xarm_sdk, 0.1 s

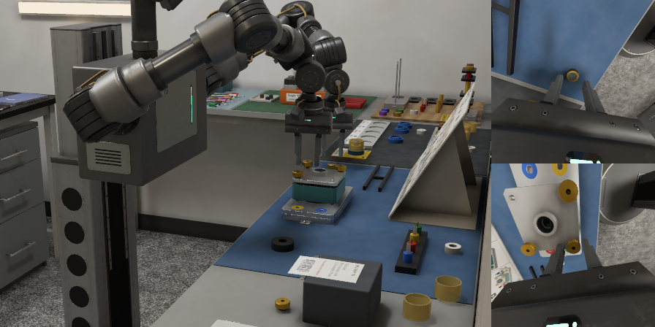R 440 99 103, -1 0 -100, -98 -17 1, 34. L 425 391 49, 0 0 -100, -98 -21 0, 38. Base. Camera 908 -1486 566, -36 89 -28, 93 37 0
right.set_servo_cartesian([439.7, 99.4, 102.6, 179.7, 0.1, -80.0])
right.set_gripper_position(266)
left.set_servo_cartesian([425.3, 390.8, 49.2, 180.0, 0.2, -78.0])
left.set_gripper_position(295)
base.move(0.0, 0.0, 0.0)

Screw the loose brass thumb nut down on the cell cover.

right.set_servo_cartesian([439.7, 99.6, 103.4, 180.1, 0.2, -49.0])
left.set_servo_cartesian([425.0, 390.9, 49.2, 180.0, 0.2, -78.0])
